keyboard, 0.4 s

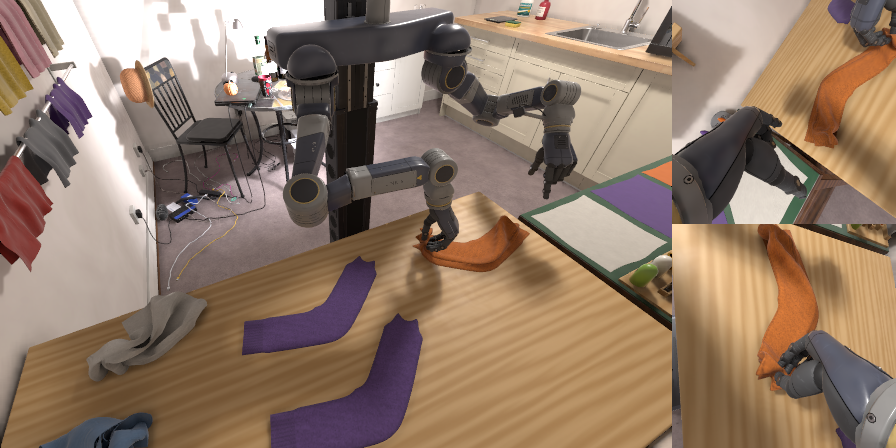R 235 617 612, -41 91 11, 87 42 -24, 3, tips 16 40 123, 21 58 124, 4 58 125, -12 55 122, -28 57 109. L 560 526 734, 0 100 0, 9 0 100, 70, tips 15 12 123, 15 -103 125, 6 -43 74, -10 -40 66, -22 -39 60. Base. Camera 1449, -2 67 74, 100 3 0

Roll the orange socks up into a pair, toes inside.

R> d14 r6 s3 i3 j12 x3 ring 0 -1 0 L> x1
